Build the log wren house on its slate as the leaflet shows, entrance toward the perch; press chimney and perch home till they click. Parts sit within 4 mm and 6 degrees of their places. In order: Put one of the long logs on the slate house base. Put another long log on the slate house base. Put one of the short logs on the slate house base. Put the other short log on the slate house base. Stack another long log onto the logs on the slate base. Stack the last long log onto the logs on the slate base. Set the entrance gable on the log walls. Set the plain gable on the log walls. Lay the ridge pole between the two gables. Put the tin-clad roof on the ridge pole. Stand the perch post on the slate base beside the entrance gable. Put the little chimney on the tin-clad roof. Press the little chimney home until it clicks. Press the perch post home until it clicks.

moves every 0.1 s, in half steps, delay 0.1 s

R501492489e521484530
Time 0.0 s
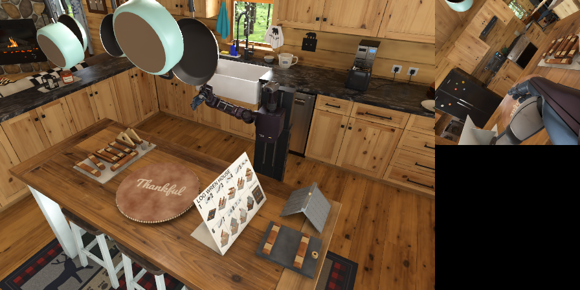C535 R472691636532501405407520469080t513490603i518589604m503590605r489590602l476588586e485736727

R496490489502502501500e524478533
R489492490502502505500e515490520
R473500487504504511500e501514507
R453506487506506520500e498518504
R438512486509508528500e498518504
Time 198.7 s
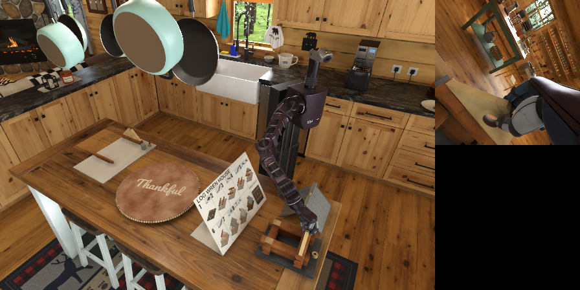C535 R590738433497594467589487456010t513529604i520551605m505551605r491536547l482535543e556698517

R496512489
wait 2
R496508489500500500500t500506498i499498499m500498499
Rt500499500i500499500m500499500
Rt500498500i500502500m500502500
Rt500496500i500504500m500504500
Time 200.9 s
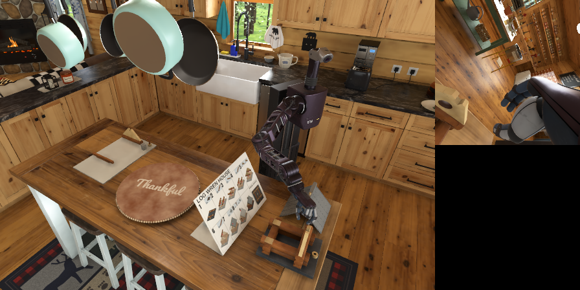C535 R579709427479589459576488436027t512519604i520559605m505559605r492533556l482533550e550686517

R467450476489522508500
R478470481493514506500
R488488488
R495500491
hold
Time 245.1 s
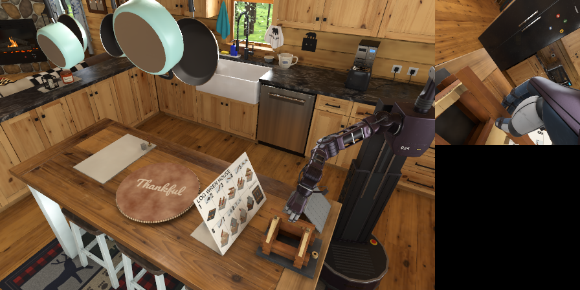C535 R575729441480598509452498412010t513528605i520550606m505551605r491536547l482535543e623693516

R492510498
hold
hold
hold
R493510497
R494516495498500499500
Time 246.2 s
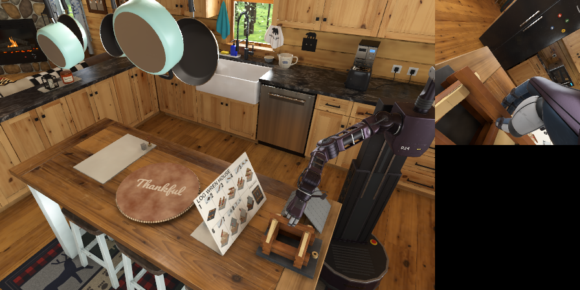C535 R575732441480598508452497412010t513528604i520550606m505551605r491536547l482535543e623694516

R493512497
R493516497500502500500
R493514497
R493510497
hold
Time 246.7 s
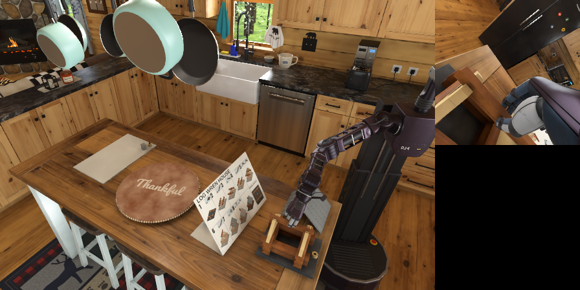C535 R575734441480598508451497413010t512528604i520550606m505551605r491536547l482535543e624695516

hold
Rt500505499i500497499m500498499
Rt501500500i500499500m500500501
Rt500498500i500502500m500502500
Rt500496500i500505500m500505500
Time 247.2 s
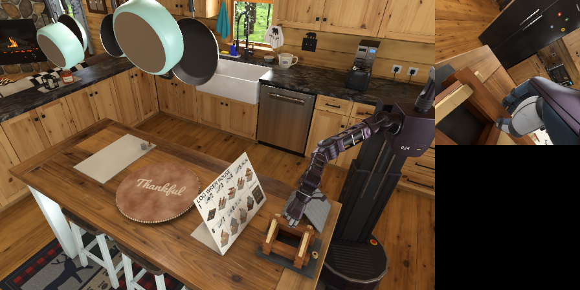C535 R575734441480598508451497413011t512527605i520550606m505551606r491536547l482535543e624695516

Rt500494500i500508500m500507500r500500501l500500501
Ri500506500m500505500r500500503l501497503
Rt500498500i500503500r500499503l500499503
Rr500498505l501499505
R493496497r500499503l500500504
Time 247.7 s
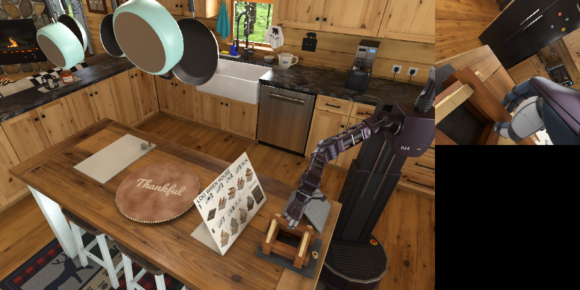C535 R575735441480598508451497413024t512521605i520558606m505558605r491536550l482533545e624695516

R493482497r500500503
R496462498500496500500r500500502
R504446497500492500500m501500500l500500501
R520450496499486502500r500500501
R537470493497476505500r500500501
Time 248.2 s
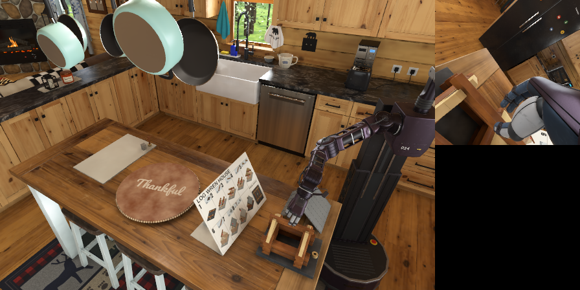C535 R577726440479597507454497411023t512521605i520558606m505558605r491534554l482533549e622692518

R553490490497468507500e485492546
R560500491495462506500
R560504491495462506500r500499501
R561504489497462507500
R561504487497462507500
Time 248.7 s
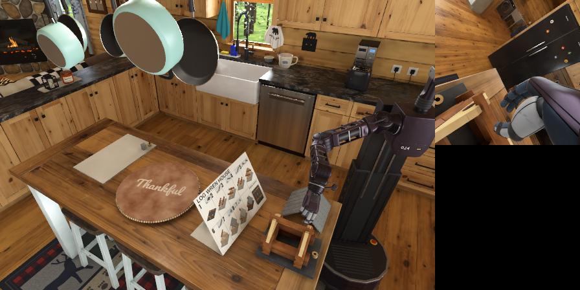C535 R591723438471596497481491402023t512521605i520558606m506558605r491534555l482533550e619691527

R561504489497462507500
R561504489495462506500
R558502490495462506500
R558502490497462507500
R560502491497462507500
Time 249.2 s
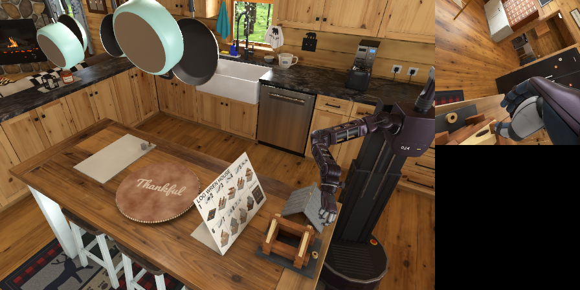C535 R607723434467593483514487402023t512521605i520558606m506558605r491533556l482533550e618691531

R560504491497462507500
R558504490497462507500
R558504490496462509500
R558502490494462508500
R559502488495462506500
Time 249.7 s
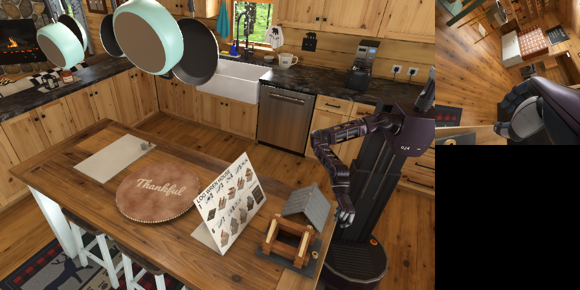C535 R623722431467589469546486412023t512521605i520558606m506558605r491533556l482533550e619692531

R558504490497462507500
R558504490497462507500
R558502490497462507500
R558502490497462507500
R557504492496462509500
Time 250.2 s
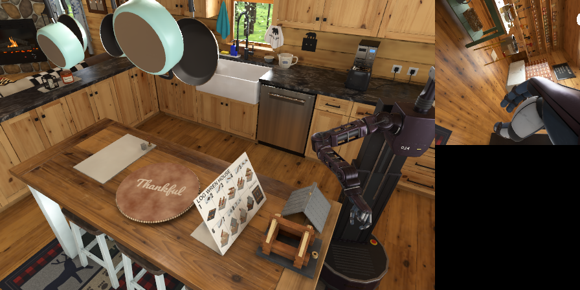C535 R639722428473586456573488432023t512521605i520558606m506558605r491533556l482533550e620695527

R558504490496462509500
R558502490497462507500
R551502491497466507500
R538504494497474505500
R521504497498484504500
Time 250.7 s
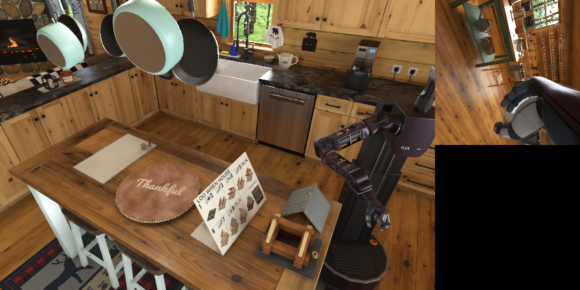C535 R654722425482582446591492458023t512521605i520558606m506558605r491533556l482533550e623698521

R507502499500492500500
hold
hold
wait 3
R495506502
hold
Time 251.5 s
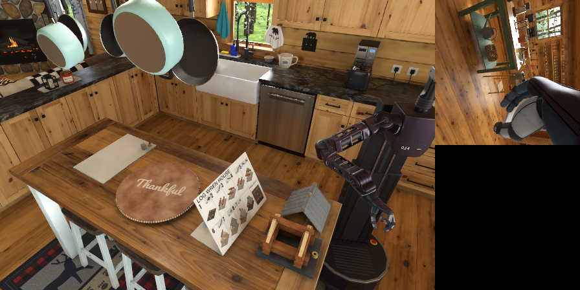C535 R657721424484582445593493463023t512521605i520558606m506558605r491533556l482533550e623698520

hold
hold
R495500502e504490482
R495488502e503480484
R495472502e506470483
R497456501e507460481
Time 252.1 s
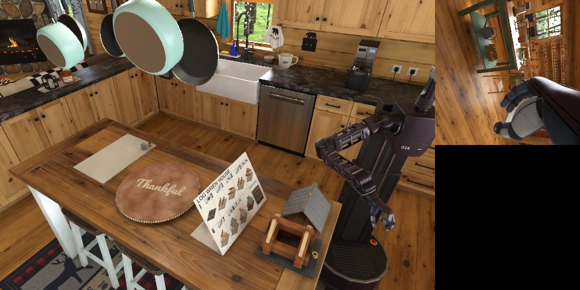C535 R656720425484582445592493463023t512521605i520558606m506558605r491533556l482533550e623695520

R497450501e507454481
R497452501e507454481
R495456502e506454483
R495462502e506458483
R495464502e507462481
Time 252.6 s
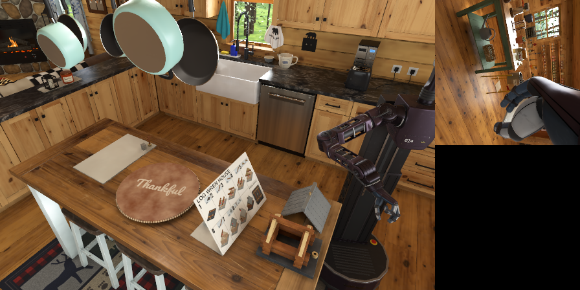C535 R657708425484582445592493463023t512521605i520558606m506558605r491533556l482533550e623685520

R496468500e509464482
R496472500e509462482
R496482500e508472484
hold
hold
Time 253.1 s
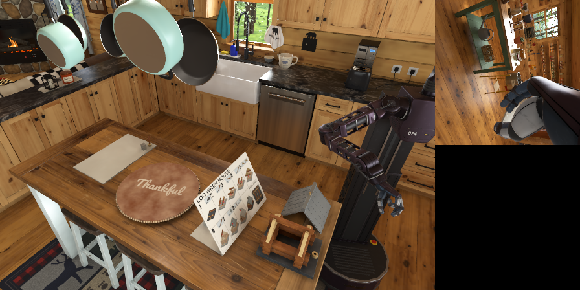C535 R657699424484582445592493463023t512521605i520558606m506558605r491533556l482533550e623675520

R495504502
hold
hold
B498498499
B491493496
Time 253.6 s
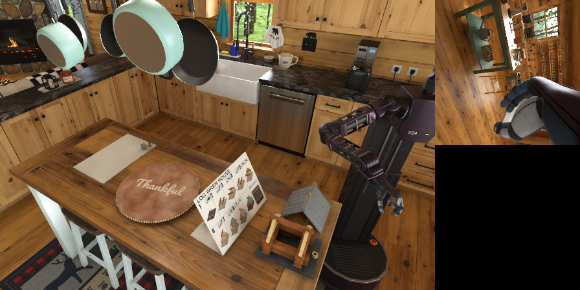C535 R656699425484582445592493463023t512521605i520558606m506558605r491533556l482533550e622675521

B480485491
B470477486
B462470482
B456465480
B451460477
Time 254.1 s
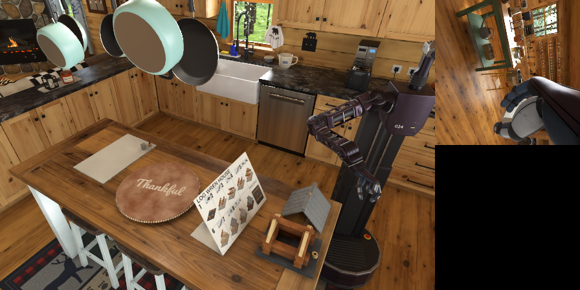C535 R637698454482581445590491458023t512521605i520558606m506558605r491533556l482533550e612675544

B449460477
B451463478
B454466479
B459470481
B465474484
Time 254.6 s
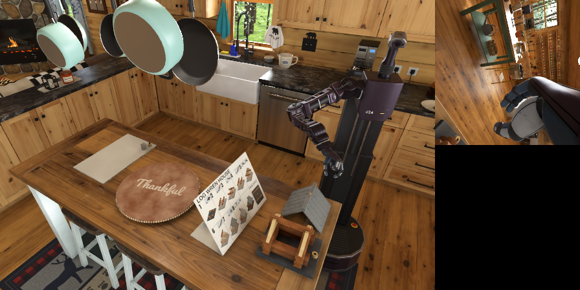C535 R618699486477582448587493451023t512521605i520558606m506558605r491533556l482533550e599677577

B475481488
R500506482 B485488493
R502506477
hold
hold
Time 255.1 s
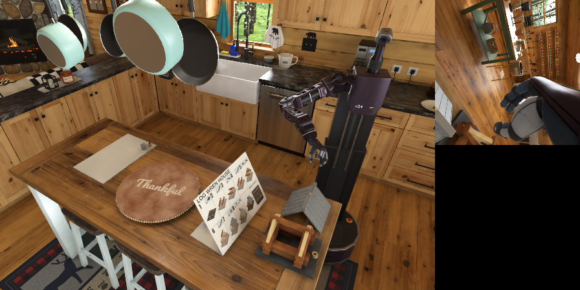C535 R612700496476582448586493449023t512521605i520558606m506558605r491533556l482533550e596677587

R491500500
hold
hold
hold
hold
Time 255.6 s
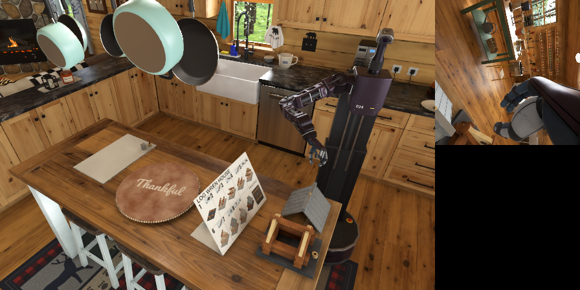C535 R611699497476582448586492449023t512521605i520558606m506558605r491533556l482533550e595677588

R498534495505500498500t500497500i500502500m500502500
R494568499511500496500
R493596497514500493500
R494612490517500492500
R499620484518500491500
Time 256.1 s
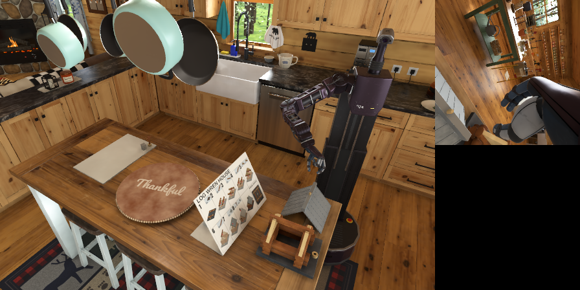C535 R611716498480587455586493449028t512519605i520560606m506559605r491533556l482533550e598683587

R499620484519500492500
R498606486516500494500
R497590488513500495500
R496556489
hold
